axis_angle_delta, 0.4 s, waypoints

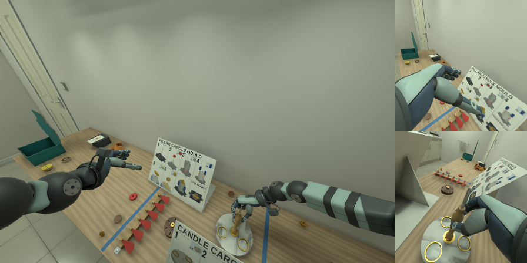R 446 -140 153, -44 28 -85, 53 85 0, 19, tips 12 24 104, 20 54 105, 5 56 105, -9 36 47. L 453 252 440, 63 -55 -55, -66 -75 0, 81, tips 13 10 103, 18 -89 104, 3 -89 105, -11 -90 102. Base. Camera 143 9 747, 86 7 -51, 8 -100 0

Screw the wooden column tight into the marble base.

right position: 0.0 -0.3 0.0; rotation: 0.00 0.00 -1.00 46.0; gripper: 0.4; thumb: 0.3 2.4 -0.9; index: -0.2 -1.5 -0.5; middle: 0.0 -1.2 -0.5; ring: 0.0 0.0 0.0
left position: 0.1 0.0 0.0; rotation: 0.82 -0.24 0.51 0.1
base: 0.0 0.0 0.0
